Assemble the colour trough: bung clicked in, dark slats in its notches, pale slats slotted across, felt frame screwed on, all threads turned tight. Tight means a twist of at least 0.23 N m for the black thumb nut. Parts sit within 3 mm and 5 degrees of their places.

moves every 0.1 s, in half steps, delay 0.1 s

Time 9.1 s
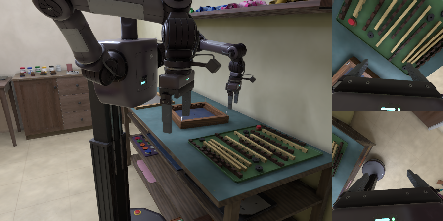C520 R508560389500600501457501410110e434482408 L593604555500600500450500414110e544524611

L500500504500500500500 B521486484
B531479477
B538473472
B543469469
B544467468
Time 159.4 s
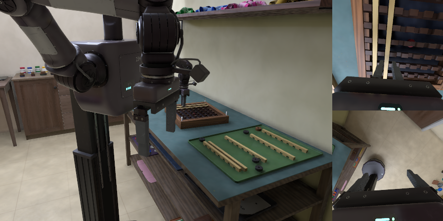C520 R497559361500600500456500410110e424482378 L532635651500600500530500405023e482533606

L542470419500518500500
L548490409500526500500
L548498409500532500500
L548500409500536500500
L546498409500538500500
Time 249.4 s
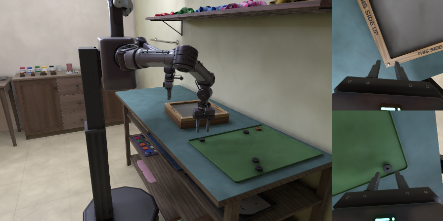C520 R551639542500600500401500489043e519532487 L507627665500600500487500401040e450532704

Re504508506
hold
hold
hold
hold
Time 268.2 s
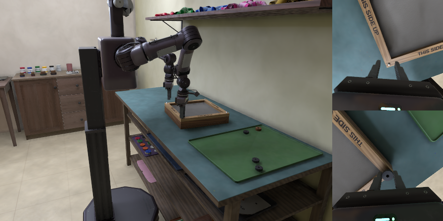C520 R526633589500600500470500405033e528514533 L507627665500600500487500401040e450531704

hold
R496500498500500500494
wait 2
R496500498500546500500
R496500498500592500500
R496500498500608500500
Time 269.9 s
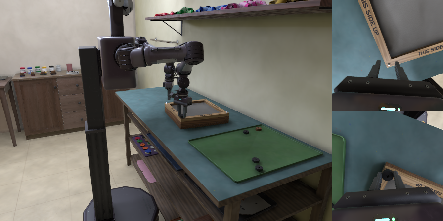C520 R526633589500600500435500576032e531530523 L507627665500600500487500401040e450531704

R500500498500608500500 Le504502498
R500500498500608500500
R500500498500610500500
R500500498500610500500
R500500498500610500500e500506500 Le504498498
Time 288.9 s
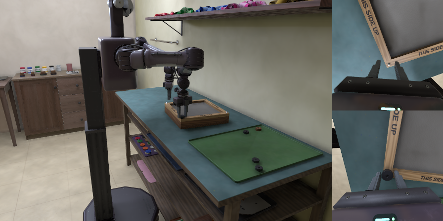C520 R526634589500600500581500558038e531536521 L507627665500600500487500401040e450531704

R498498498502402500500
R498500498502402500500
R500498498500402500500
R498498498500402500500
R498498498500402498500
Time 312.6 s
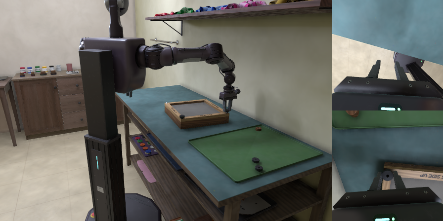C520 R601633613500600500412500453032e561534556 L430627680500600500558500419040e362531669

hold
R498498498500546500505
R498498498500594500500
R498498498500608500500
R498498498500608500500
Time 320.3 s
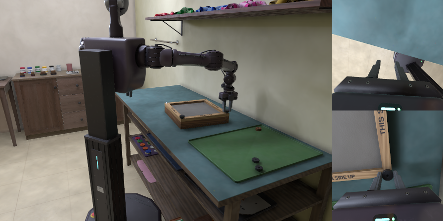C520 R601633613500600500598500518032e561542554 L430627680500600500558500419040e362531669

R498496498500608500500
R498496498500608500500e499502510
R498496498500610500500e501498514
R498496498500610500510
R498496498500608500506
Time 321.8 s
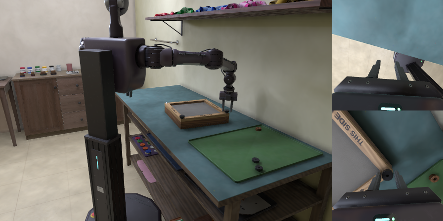C520 R601633613500600500599500483038e561540555 L430627680500600500558500419040e362531669

R496498500500392500500
R496498498502392500500
R496498498502390500500
R498498498500390498500e497484514
R498498500500390498500
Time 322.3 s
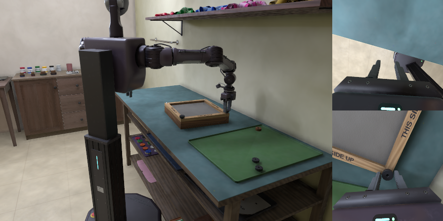C520 R601633613499600500571500570038e561537555 L430627680500600500558500419040e362531669

R496496500500392500500
R496498498500392500500
R498498498500390500500e501498508
R498498498500392500500
R498498498500392500500e499504510
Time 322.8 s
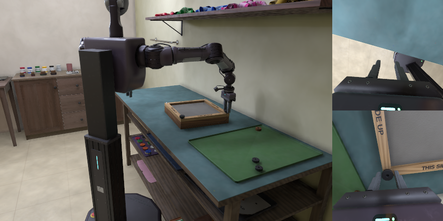C520 R601633613500600500465500594038e561533557 L430627680500600500558500419040e362531669

R496496500502392500500
R496498498500392500500e502504506
R498496498500390498500
R498498498500390500500e501506508
R496498498500390500491
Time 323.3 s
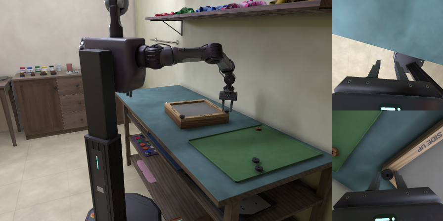C520 R601633613500600500401500517038e561533557 L430627680500600500558500419040e362531669

R496500498500392500500e499506508
R498498500500400500500
R498498498500438500500
R496496500500478500500
R498496498500496500494
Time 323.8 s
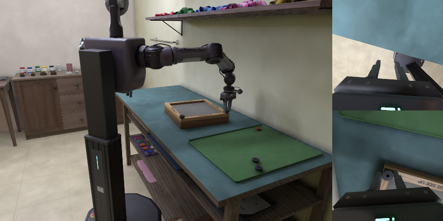C520 R601633613500600500425500434033e561533557 L430627680500600500558500419040e362531669

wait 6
R498494498
hold
hold
R498494498500546500500
R498494498500594500500
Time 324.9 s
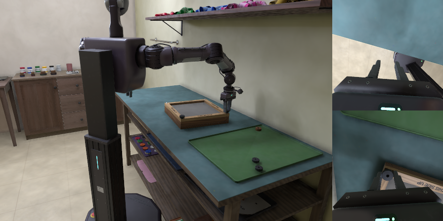C520 R601633613500600500423500436033e561533557 L430627680500600500558500419040e362531669

R498494498500608500500
R498494498500608500500
R498494498500610500500
R498494498500610500500
R498494498500610500500
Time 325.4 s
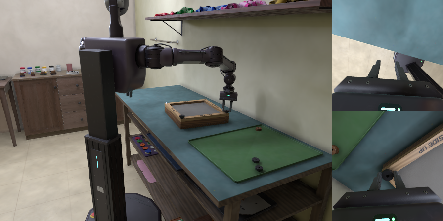C520 R601633613500600500403500523033e561537555 L430627680500600500558500419040e362531669

R498494498500610500500
R498494498500610500500e499506510
R498494498500610500500
R498494498500610498500
R500494498500608498500
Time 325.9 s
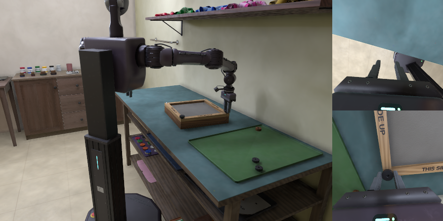C520 R601633613500600500482500598033e561540554 L430627680500600500558500419040e362531669

R500494498500608500500
R500494498500610500500e497502510
R498494498500610500500
R498494498498610500500e497500514
R498494498498610500500
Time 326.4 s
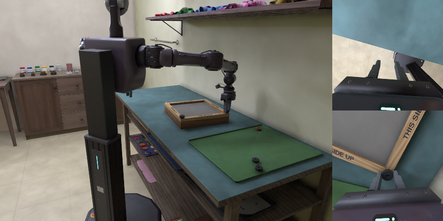C520 R601633613500600500576500565033e561543554 L430627680500600500558500419040e362531669

R498494498500610500500e499498510
R498494498500610500500
R498494498500610500500e499504510
R498494498500608500500e499498512
R498494498500608500500
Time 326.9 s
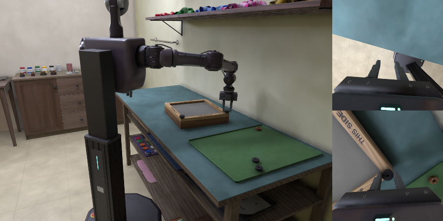C520 R601634613500600500594500467033e561543554 L430627680500600500558500419040e362531669

R498494498500610500500e501500514
R498494498500610500510
R498494498500610500506e499500510
R498494498500594500500
R498494498500516500500
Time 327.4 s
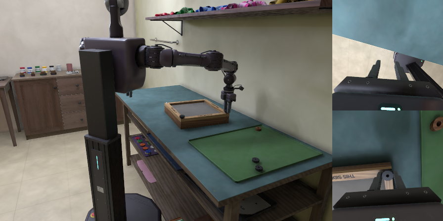C520 R601634613500600500521500402033e561543554 L430627680500600500558500419040e362531669

R498494498500434498500
R496498498500398498500
R496500498500392500500
R496498500500390500500e501486516
R496498500500390500500
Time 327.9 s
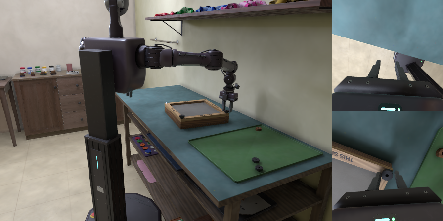C520 R601633612500600500570500429039e561542554 L430627680500600500558500419040e362531669

R498496500500392500500
R496498498500392500500
R496498498500392498500
R498498498500390498500e501482514
R498498498500390500500
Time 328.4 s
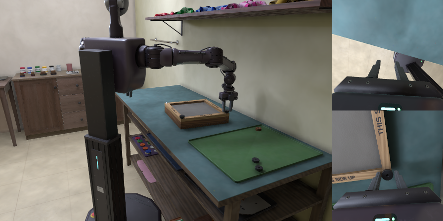C520 R601633613500600500594500534039e561538555 L430627680500600500558500419040e362531669

R496496500500392500500
R496498500500392500500
R496498500500392500500
R498496498500392498500
R498496498500390500500
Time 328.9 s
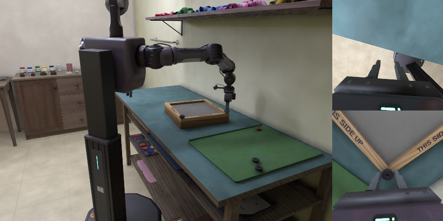C520 R601633613500600500518500598039e561534557 L430627680500600500558500419040e362531669

R498498498500390500500e499502510
R496498500502392500500
R496498498500392500500e502506504
R498496498500392500500
R498498496500392500500e499504508
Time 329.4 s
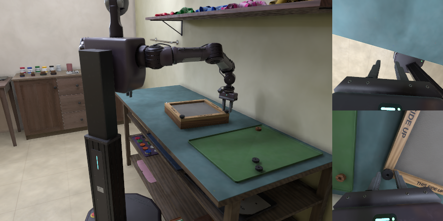C520 R601633613500600500424500565039e561533557 L430627680500600500558500419040e362531669

R498496500502392500500
R496498498500390500500e502502506
R496498500500390498490e500508506
R496498498500392500500
R498498498500400500500
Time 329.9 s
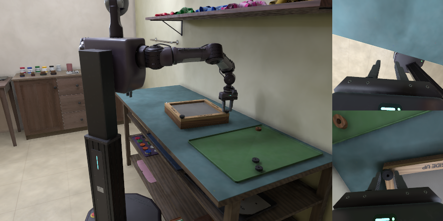C520 R601633613500600500406500467039e561534556 L430627680500600500558500419040e362531669

R498496500500438500500
R498498500500478500500
hold
R498498500500500500495
hold
hold
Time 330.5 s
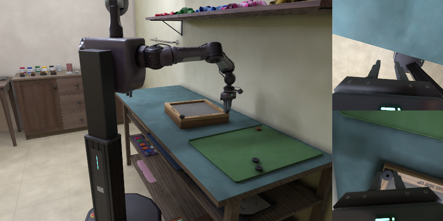C520 R601633613500600500425500434032e561532557 L430627680500600500558500419040e362531669

R498498498500546500500
R498498498500592498500
R498498500500608498500
R498498500500610500500
R498498500502610500500
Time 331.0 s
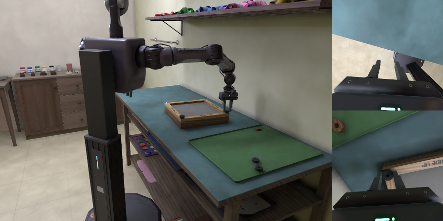C520 R601633613500600499400500493032e561535556 L430627680500600500558500419040e362531669

R498498500500610498500
R500498500500608498500
R500498500500608498500
R500498500500610498500
R500498498500610498500e500506506
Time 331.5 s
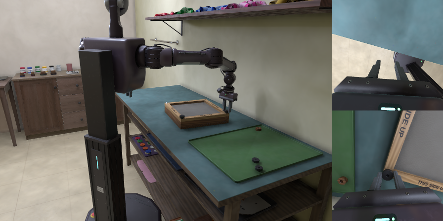C520 R601633613500600500444500583032e561539555 L430627680500600500558500419040e362531669

R500498498500608498500
R500498498500608498500
R500498498500610500500
R500498498500610500500
R500498498500608500500e497502508
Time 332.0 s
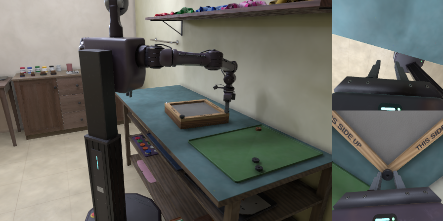C520 R601633613500600500543500590032e561542554 L430627680500600500558500419040e362531669

R500498498500608500500
R500498498500610500500e499500510
R500498498500610500500
R500498498498608500500
R498498496498608500500e499496514
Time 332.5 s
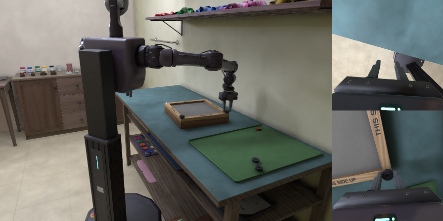C520 R601633613500600500600500508032e561543554 L430627680500600500558500419040e362531669

R498498496500610500500
R498498498500610500500e497500508
R498498498500610500500
R498498498500608500510e497502508
R498498498500608500506e499498510
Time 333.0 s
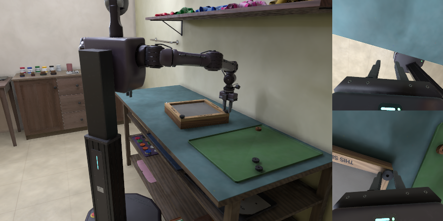C520 R601633613500600500565500424032e561543554 L430627680500600500558500419040e362531669

R498498498500594500500
R498498498500516500500
R496498496500434500500
R496496498500398498500e501486510
R496498500500390498500
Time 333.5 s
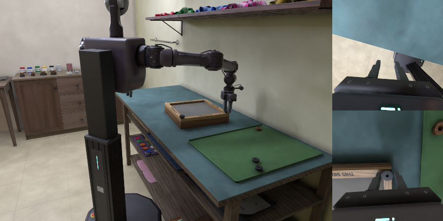C520 R601633613500600500545500411038e561542554 L430627680500600500558500419040e362531669

R496496500500390500500
R496498500500392500500
R498498498500392500500
R498498498500390500500e499484516
R496498498500390500500
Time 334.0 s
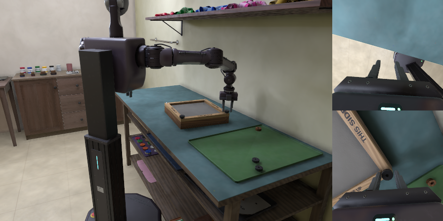C520 R601633613500600500600500494038e561539555 L430627680500600500558500419040e362531669

R496496500500390498500
R496498500500392498500
R498498500500392500500
R498498498500390500500
R498496498500390500500
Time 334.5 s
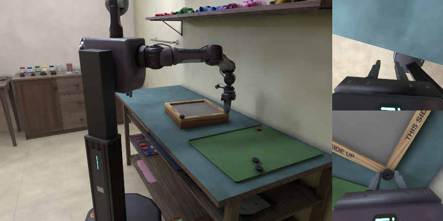C520 R601633613500600500555500583038e561535556 L430627680500600500558500419040e362531669

R496498498500392500500
R496498500500392500500e499498512
R496498498500390500500
R498498498500392500500e502506506
R498498498500392500500
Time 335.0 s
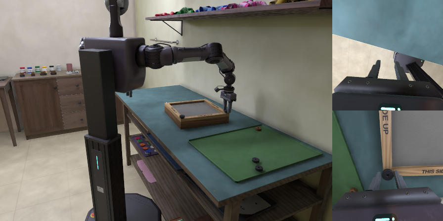C520 R601633613500600500455500589038e561533557 L430627680500600500558500419040e362531669

R498498496500392500500e499502508
R498496500502390500500
R496498498500390500500e502502506
R496496500500390500500e502510506
R496498498500390500491
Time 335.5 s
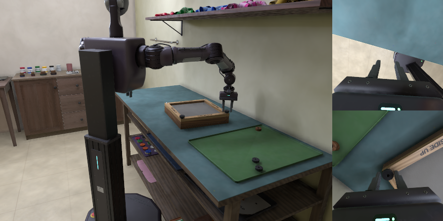C520 R601633613500600500400500506038e561533557 L430627680500600500558500419040e362531669

R498498498500392500500e501500508
R498498500500400500500
R498498498500438500500
R496496498500478500500
hold
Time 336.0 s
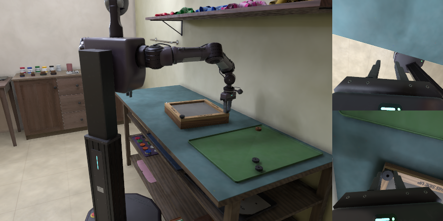C520 R601634613500600500426500433032e561533557 L430627680500600500558500419040e362531669

hold
R498496498500500500495
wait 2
R498496500500548500500
R498496500500594500500
R498496500500608498500
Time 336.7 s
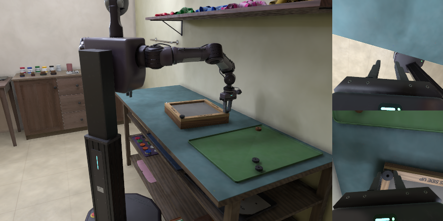C520 R601634613500600500412499453032e561534557 L430627680500600500558500419040e362531669

R498496498500608498500
R498496498500610500500
R498496500500610500500
R498496500500610498500
R500496500500610498500
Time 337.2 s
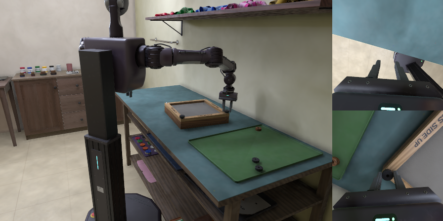C520 R601634613499600500415500552032e561538555 L430627680500600500558500419040e362531669

R500496498500608498500
R500496498500608498500
R500496498500610498500e500508506
R500496498500610498500
R500496498500610500500
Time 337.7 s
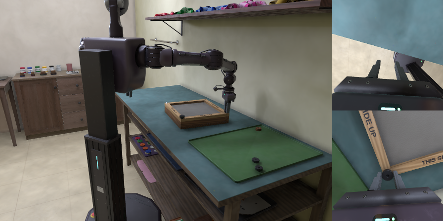C520 R601634613500600500502500600032e561542554 L430627680500600500558500419040e362531669

R500496498500610500500e501504514
R500496498498608500500
R500496498498608500500
R500496498500610498500e500498506
R498496500500612498500
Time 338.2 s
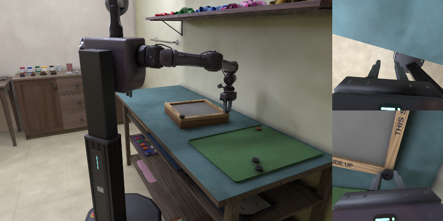C520 R601634612500600500587500549033e561544554 L430627680500600500558500419040e362531669

R498496500500612500500e499498512
R498498502500610500500
R500498500500610500500e497504508
R498498498500612500500e499500510
R498498498500610498500
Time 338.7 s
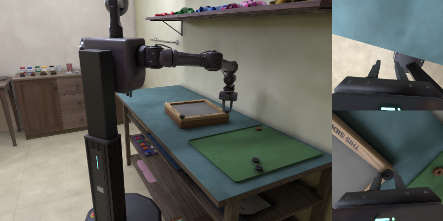C520 R601634613500600500586500449033e561543554 L430627680500600500558500419040e362531669

R498498498500610500510e497500508
R496498496500612500505
R498498498500596500500
R496498498500518500500e499496512
R496498498500436500500
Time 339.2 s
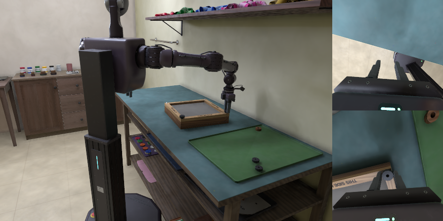C520 R601634613500600500513500401041e561544554 L430627680500600500558500419040e362531669

R496496500500400500500
R496498498500394500500
R498498500502394500500
R498498498500392500500
R496496498500392498500e501486510
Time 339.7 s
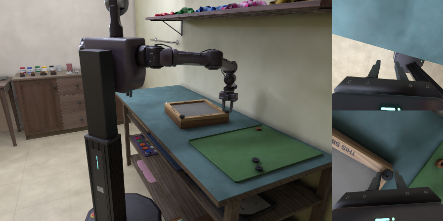C520 R601634613500600500588500452038e561541555 L430627680500600500558500419040e362531669

R496498500500394498500
R498498498500394500500
R498496500500394500500
R496498500500394500500e497484516
R496498498500392500500
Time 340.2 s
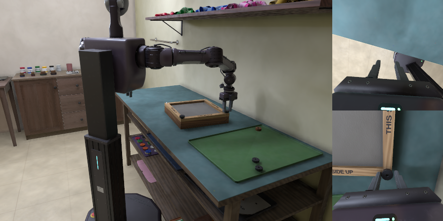C520 R601634613500600500586500550038e561538555 L430627680500600500558500419040e362531669

R498496498500392500500
R496498498500394500500
R496498498500394500500
R498498500502392500500
R498498500502392500500e499504508
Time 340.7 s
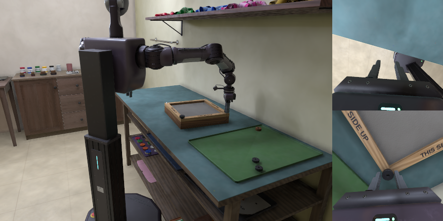C520 R601634613500600500502500600038e561534557 L430627680500600500558500419040e362531669

R496496498500394498491
R496498496500394498500e500504504
R498498498500408500500
R498498498500478500500
R498498500500554500500
